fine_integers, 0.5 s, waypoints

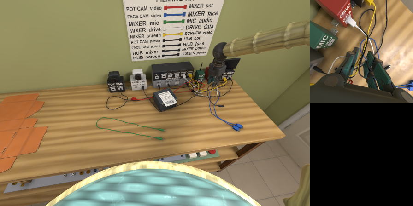R 815 -354 101, 12 -17 -98, -83 -56 0, 24. Base. Head 3 48. Camera 129 3 635, 67 3 -75, 5 -100 0
81511,-35426,10064,26735,-14272,2900,2426,0,0,0,510,8409

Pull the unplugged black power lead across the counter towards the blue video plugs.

81311,-35436,8864,27713,-14765,-11,2426,7,1,5,510,8409
